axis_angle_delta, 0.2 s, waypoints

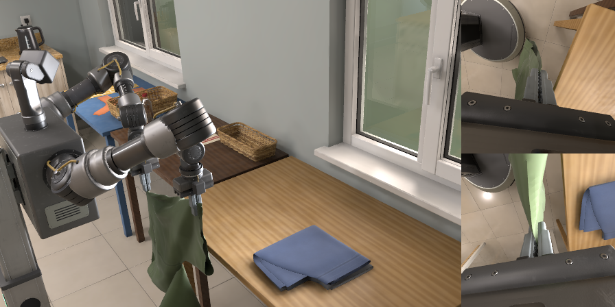R 388 -305 1035, 0 0 -100, 100 0 0, 3. L 389 92 946, 0 0 -100, 100 0 0, 3. Base. Camera -189 -1485 1836, 47 77 -43, 83 -55 -8

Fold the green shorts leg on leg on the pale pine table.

right position: 0.0 0.0 -2.1; gripper: 0.5
left position: 0.0 0.0 -2.2; rotation: 0.87 -0.01 -0.49 0.1; gripper: 0.0
base: 0.0 0.0 0.0
